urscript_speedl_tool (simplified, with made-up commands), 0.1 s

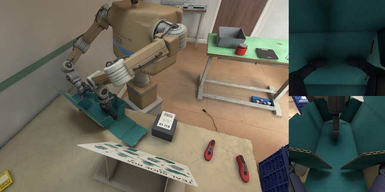R -367 694 649, 63 57 -53, -65 0 -76, 126, tips 0 -101 126, 0 104 128. L -261 734 568, -2 100 2, 78 3 -63, 45, tips 0 31 130, 0 -31 131. Base. Camera 735, -2 70 71, 100 3 0

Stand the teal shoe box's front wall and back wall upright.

right: speedl(in_tool([-0.001, -0.008, -0.015, 0.01, -0.03, 0.02]), a=5)
right: rq_move(0)
right: set_thumb([0.000, 0.077, 0.041])
right: set_index([0.000, -0.129, 0.050])
left: speedl(in_tool([0.000, 0.000, 0.000, 0.00, 0.00, 0.00]), a=5)
left: rq_move(162)
left: set_thumb([0.000, 0.000, 0.000])
left: set_index([0.000, 0.000, 0.000])
set_base([0.000, 0.000, 0.00])
